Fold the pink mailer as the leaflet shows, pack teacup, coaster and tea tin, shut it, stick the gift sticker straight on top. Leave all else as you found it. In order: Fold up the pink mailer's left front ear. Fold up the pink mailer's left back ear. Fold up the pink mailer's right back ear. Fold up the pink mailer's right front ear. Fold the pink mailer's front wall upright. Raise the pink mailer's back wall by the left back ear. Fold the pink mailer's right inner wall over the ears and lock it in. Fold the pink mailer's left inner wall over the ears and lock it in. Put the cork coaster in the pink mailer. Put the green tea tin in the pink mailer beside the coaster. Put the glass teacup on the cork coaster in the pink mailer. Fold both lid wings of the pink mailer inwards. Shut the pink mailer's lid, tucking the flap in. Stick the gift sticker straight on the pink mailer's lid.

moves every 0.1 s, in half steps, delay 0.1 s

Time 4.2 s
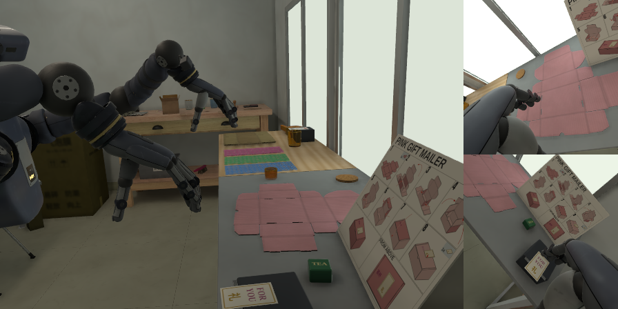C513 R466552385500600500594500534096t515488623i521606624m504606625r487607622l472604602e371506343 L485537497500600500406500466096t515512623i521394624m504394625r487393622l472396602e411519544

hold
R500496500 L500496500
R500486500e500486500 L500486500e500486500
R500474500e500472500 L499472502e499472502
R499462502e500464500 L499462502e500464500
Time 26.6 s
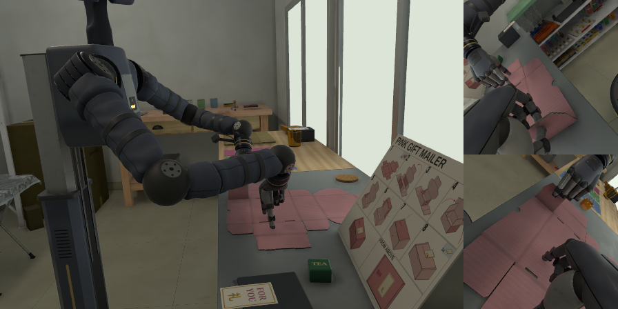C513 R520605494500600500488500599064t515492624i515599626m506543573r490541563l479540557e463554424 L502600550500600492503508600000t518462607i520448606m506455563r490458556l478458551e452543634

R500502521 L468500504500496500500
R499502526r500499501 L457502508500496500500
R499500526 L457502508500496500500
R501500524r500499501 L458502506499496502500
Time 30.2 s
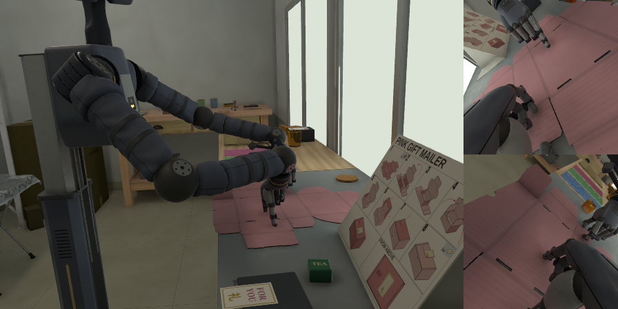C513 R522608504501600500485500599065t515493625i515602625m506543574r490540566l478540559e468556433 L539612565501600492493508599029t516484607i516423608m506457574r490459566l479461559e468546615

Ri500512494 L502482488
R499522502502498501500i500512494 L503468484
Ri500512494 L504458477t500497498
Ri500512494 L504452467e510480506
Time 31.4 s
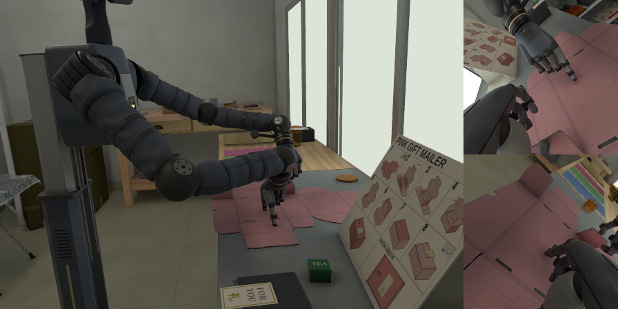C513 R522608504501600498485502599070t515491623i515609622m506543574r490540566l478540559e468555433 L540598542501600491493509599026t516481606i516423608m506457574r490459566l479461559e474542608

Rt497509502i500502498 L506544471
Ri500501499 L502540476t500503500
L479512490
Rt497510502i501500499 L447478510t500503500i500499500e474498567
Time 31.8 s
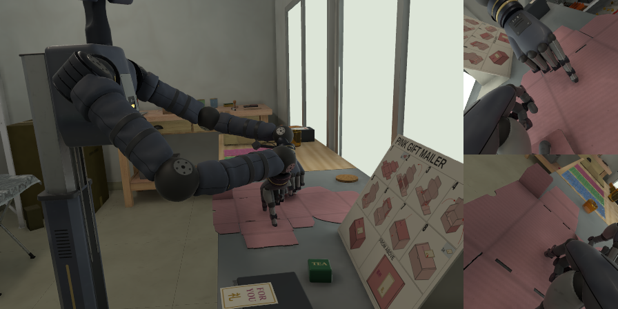C513 R522608504501600499485501599070t515491624i515608623m506543574r490540566l478540559e468555433 L540606535501600491493509599028t516483606i516423608m506457574r490459566l479461559e475545601

Ri501500499 L441468521t499505502i499497502
L458478519502502501500t500503502i500498501
Rt497511502i500500499 L474490515t499505506i499496506
Ri500500499 L484498513503504503500t500501503i500499502
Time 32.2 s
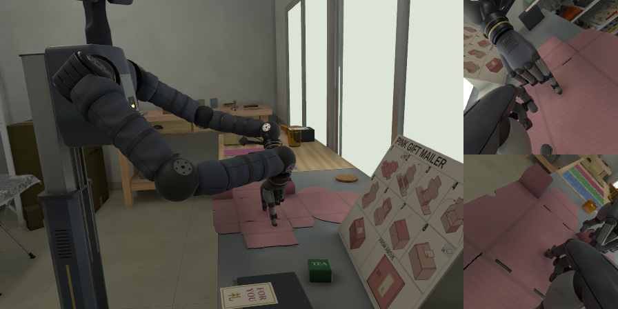C513 R522608504501600499485501599070t515491624i515607623m506543574r490540566l478540559e468556433 L529601538501600492493508599033t515487608i515420609m506457574r490459566l479461559e469544614

Ri500500499 L488500514t500504508i500495508
Rt497512502i500499499 L490500515502502501500t500502504i500498503
L491502516503504500500t500504507i500497508
Ri500499500 L493502515504504501500t500502505i500499504
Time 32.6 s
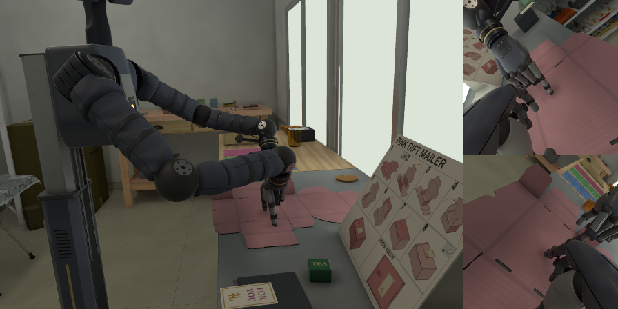C513 R522608504501600499485501599069t515491624i515607623m506543574r490540566l478540559e468556433 L525600541501600494495506600040t515491616i515415617m506457574r490459566l479461559e467544618

Rt497513503 L493504515t500504506i500493507
Ri501498500 L494504513503502500500t500504504i500496503
Rt497513503i501498500 L492504512503504500500t501505503i500493503
L491502514503504503500t501502501i500501501
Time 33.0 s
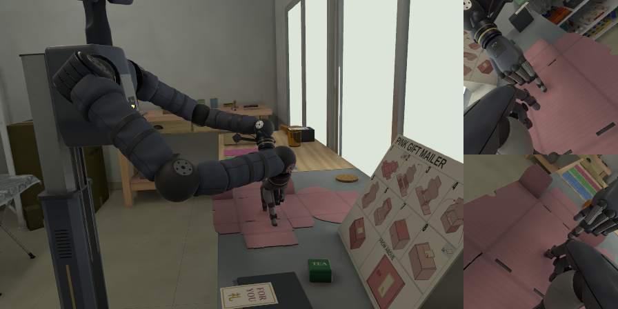C513 R522608504501600499484501599069t515491624i515606623m506543574r490540566l478540559e468556433 L523600544501600496498504600048t515496623i515409624m506457574r490459566l479461559e466543620

R500508497t497513503 L493504515503502503500t500506501i500494501
R500492497i500498500 L494506513503502500500t499501500i500500501
R502480494t498512502i500499500 L492508512503504500500t499507500i500493500
R505474491504502501500i500501499 L490506512t499503500i500497500
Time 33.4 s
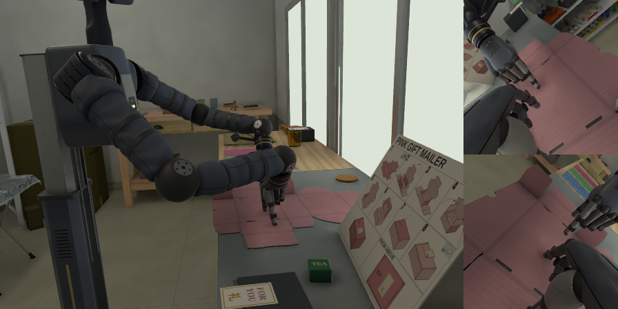C513 R522607504500600499484501599060t513498626i515603625m506543574r490540566l478540559e468555433 L521601547500600498500502600056t515501625i515404626m506457574r490459566l479461559e464543622

R507476480504504501500t502493499i500501500 L491514511502502501500t500506499i500495499
R511486468507506501500t503490498i500501500 L495528506t500503500
R517494462507506501500t502500498i500492500 L499532502
R517498462507506501500t501506499i500489500 L500528500
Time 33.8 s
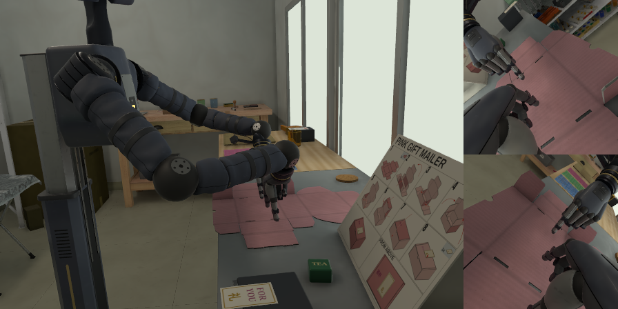C513 R524603500500600503487497599060t514498626i515601625m506543574r490540566l478540559e467554429 L519604550500600500502500600064t515507624i515400625m506457574r490459566l479461559e463544623

R517498465506506500500t500506498i500490496 L499524502501500498500
R519500471504506501500t500504495i499496497 L499524502
R524504478504504501500t500503494i500496492 L497526503
R529506485t500504493i500496492
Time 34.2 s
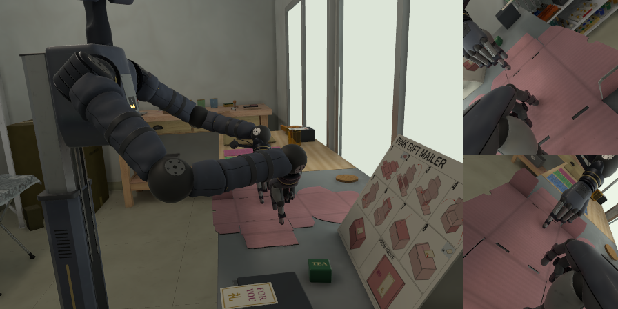C513 R528602492500600507492493599046t515505623i515588623m506543574r490540566l478540559e466553427 L519608550501600499502501600066t515509624i515399625m506457574r490459566l479461559e463545622

R532508490t500503494i500496492 L500526503t501498500i501500500
R534508494t500504497i500499500 Lt501497501
R532510496t500510497i501492500m500500499r500500498l501500499
R534510497500502500500t500504494i501495493m500500501r500501500l500499500
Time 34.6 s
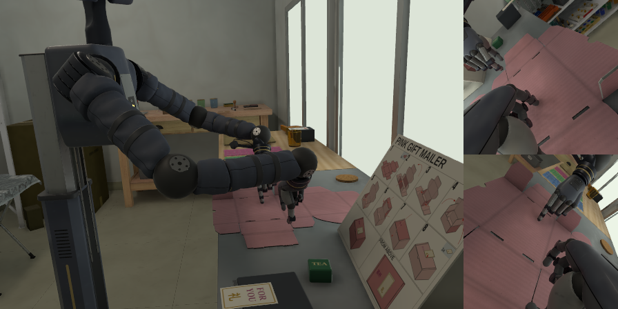C513 R534603490500600509492491599038t515510616i515583615m506543574r490540566l478540559e469552430 L519608549501600499502501600066t515510624i515399625m506457574r490459566l479461559e463545622

R535510498t500502493i500498493r500500501 Lt501496501
R534510497t501500494i500501494m500500501r500500501l500500501
R525506498t500501500i500499500m500500499
Rt500499500i500500499m500500499 Lt500495501
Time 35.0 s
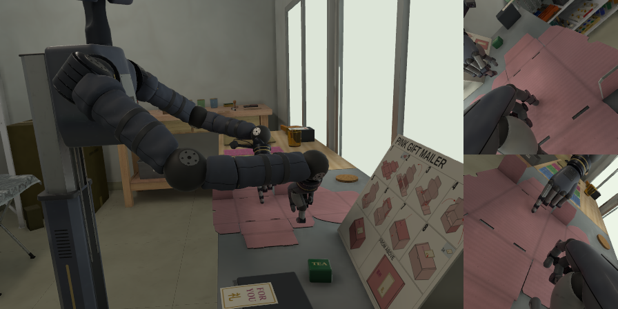C513 R541605489500600509493491599031t516515609i516578609m506543575r490540566l478539559e473550435 L519608550501600499502501600066t515509624i515399625m506457574r490459566l479461559e463546622

Rt500502499i500498499r500500499 Li500501500
Rt501506497i501495498m500500497r500500497l500500498 Li500502501
Rt500500498i500501499m500500499r500500499l501500500 Lt500494501i500503501
Ri500502500m500500501r500500501l500500501 Li500504501
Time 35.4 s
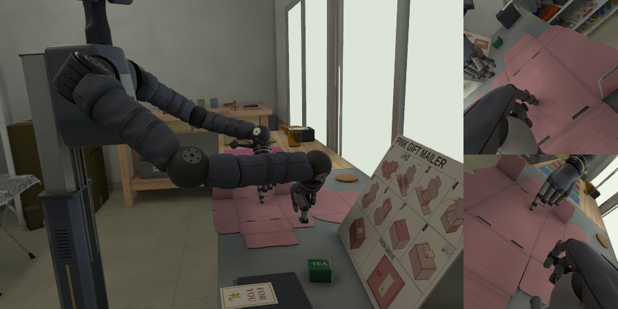C513 R542605489500600509493491599027t516518608i516575607m506543573r490540565l478539559e474550436 L519608550501600499502501600066t515509624i515399625m506457574r490459566l479461559e463545622

Rt500497500l500500501 Lt500493502
R507506501 Li501505501
Lt500492502
R506504500 Li501506502
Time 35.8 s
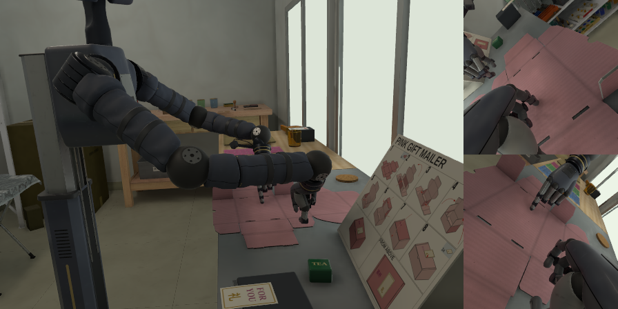C513 R542605489500600509493491599029t516516607i516577607m506543574r490540566l478539560e474550436 L519608549501600499502501600066t515509624i515399625m506457574r490459566l479461559e463546622

Li501507502
L497526503t500491502i500508502
R504506501
R512524505 Li500508502
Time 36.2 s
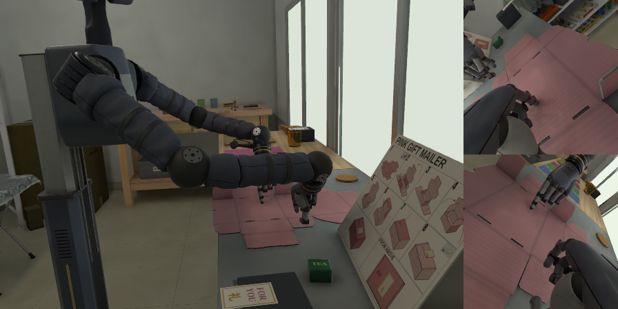C513 R542605489500600509493491599029t516516607i516577607m506543574r490540566l478539560e475550437 L519608549501600499502501600066t515509624i515400625m506457574r490459566l479461559e463546622

R518542507 Lt500490502
R512538508 Li501509502
R505524510 Lt500489503i501508502
R502512513
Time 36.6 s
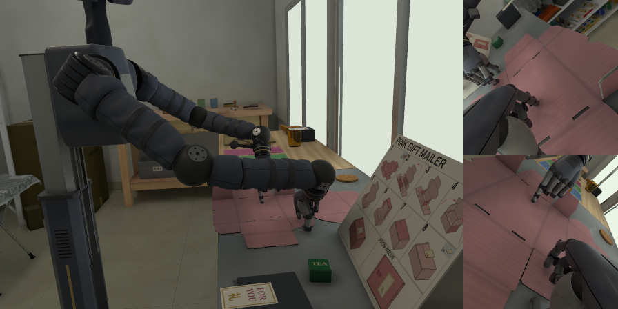C513 R544612490500600509493491599029t516516607i516577607m506543574r490540566l478539560e476550442 L519608549501600499502501600066t515509624i515400625m506457574r490459566l479461559e463546622

R501510517
R501504514 Lt501489502
R501494508
R502478507 Lt500493502i500504501
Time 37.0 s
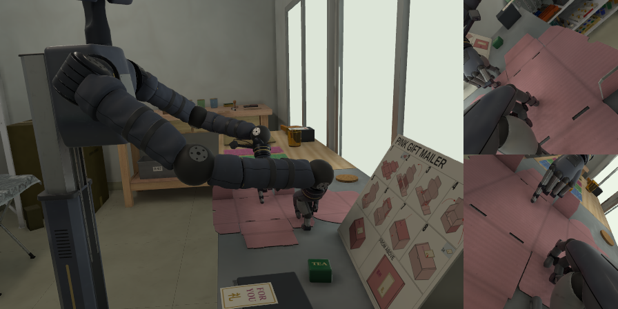C513 R544612493500600508493492599030t516516607i516577607m506543574r490540566l478539560e477550443 L519608549501600499502501600065t515509624i515400626m506457574r490459566l479461559e463546622

R502464513 Lt500490503i500508502m500500497r500500498l500499498
R502456523 Lt500491502i500506501r500500497l501500497
R501454533t500502499e506486492 Li500507502m500500497r500500497l501500497
R500456547 Lt500489503i500508502m500500497r500500497l501500498
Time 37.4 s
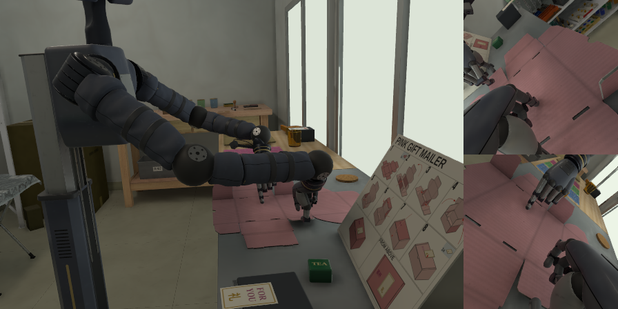C513 R544605494500600508494492599031t516514608i516577607m506543574r490540566l478539560e477549441 L519608549501600499502501600065t515509624i515401626m506457572r490459564l479461558e463546622

R498464558 Lm500500497r500500497l500500498
R497480568t499503499 Lm500500497r500500497l500500498
R497498571 Li501508502m500500497r500500497l500499498
R499520567 Lm500500497l500499498
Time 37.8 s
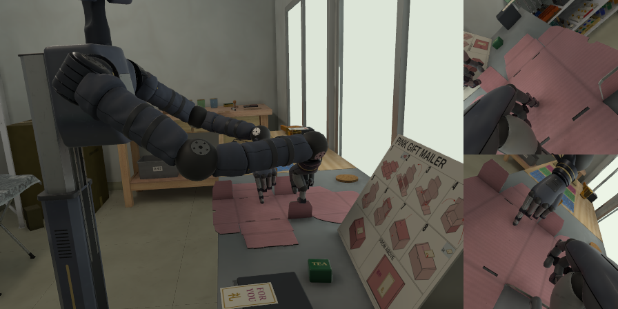C513 R543595505500600509494491599029t516516607i516577607m506543574r490540566l478539560e479547443 L519608549501600499502501600064t514509624i514401626m506456568r490460560l479461555e463546622

R501538558 Lm500500497r500499497l500499498
R501550543
R501552533t500497500 Lm500499498l500499499
R501542530t500498500 Lr499499499l500499499
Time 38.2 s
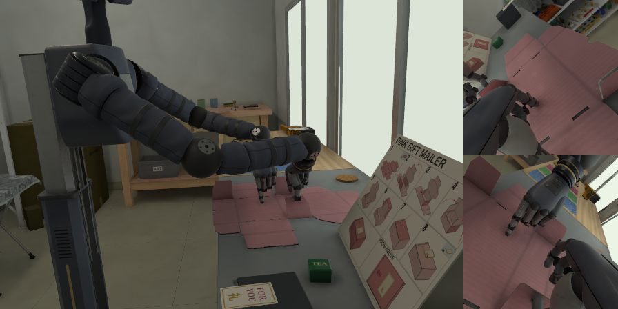C513 R542601518500600508493492599028t516518606i516577607m506543574r490540566l478539560e480549452 L519608549501600499502501600064t514508624i515401626m506456565r490459557l479460552e463545622

R501538524
R503526515
R499512504t500499500
R475486489
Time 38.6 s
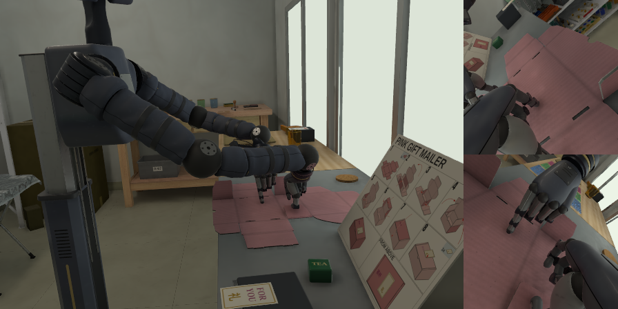C513 R542608523500600509493491599029t516516607i516577607m506543574r490540566l478539560e480550458 L519608549501600499502501600065t515508624i515401626m506455563r490458556l478459551e463545622

R445466475
R433464462e461518407
R432476453t501499500
R437492444t501500500
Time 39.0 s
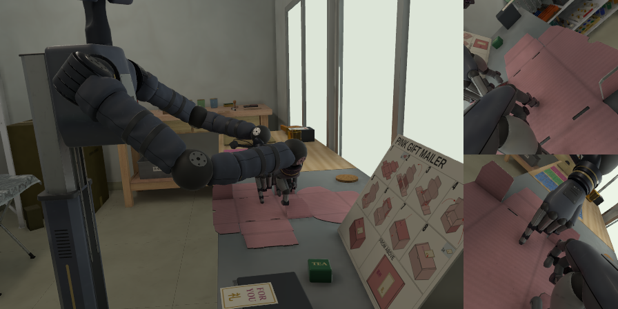C513 R531602518501600509493492599030t516516607i516577607m506543574r490540566l478539560e474554443 L519608549501600499502501600065t515508624i515401626m506455563r490458556l478459551e463546622

R439502438
R438508434
R438512434
R438516437
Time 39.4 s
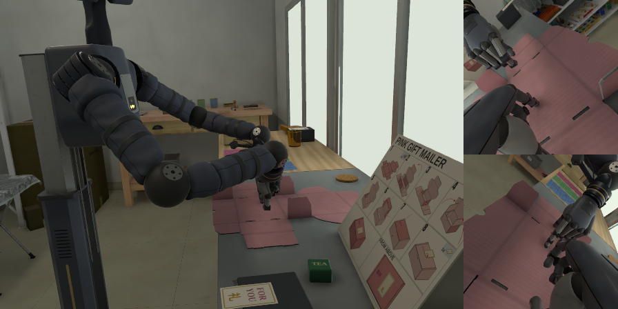C513 R517601504501600509493491599030t516516607i516577607m506543574r490540566l478539560e462556426 L519608549501600499502501600065t515508624i515401626m506455563r490458556l478459551e463546622

R435520440
R436520443
R440522450
R452534470
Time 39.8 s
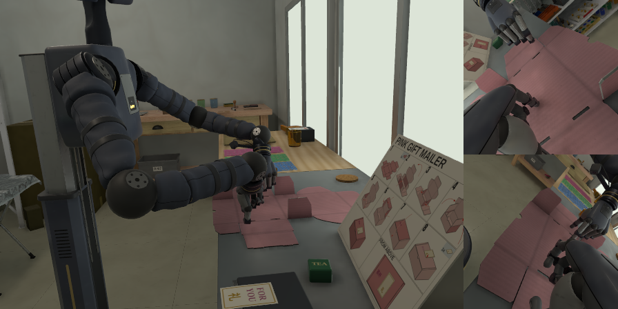C513 R502605490500600509493491599030t516516607i516577607m506543574r490540566l478539560e448555411 L519608549501600499502501600065t515508624i515401626m506455563r490458556l478459551e463546622

R467542490
R483534504
R498522509
R504512514
